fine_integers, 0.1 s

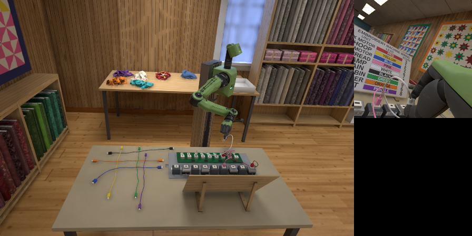R 384 -580 1016, 21 -60 -77, 5 -78 62, 3, tips 16 34 124, 16 57 126, 7 45 63, -10 43 56. Base. Camera 845 -1763 1801, -53 71 -47, 78 62 6
38356,-58043,101643,24658,1479,2462,265,1554,3353,12414,1586,5714,12559,676,4522,6283,-985,4337,5554,0,0,0

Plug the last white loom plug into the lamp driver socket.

39998,-60251,104197,24731,-734,3999,38,1739,4726,11974,1790,4383,12058,672,4528,6283,-983,4341,5547,2,0,6
